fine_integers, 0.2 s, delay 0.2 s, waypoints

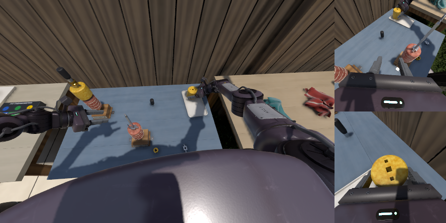R 663 -314 42, 44 61 -66, 81 -59 0, 94. L 429 244 266, 33 -65 -68, -89 -45 0, 47. Base. Camera 122 -12 741, 50 -10 -86, -19 -98 0
66316,-31402,4162,-22876,-11648,-10276,9437,42883,24430,26623,21719,-13400,9471,4712,0,0,0

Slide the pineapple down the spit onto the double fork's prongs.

66313,-31474,4198,-22896,-11656,-10295,8987,42868,24378,26633,21713,-13397,9472,4712,-38,53,-1
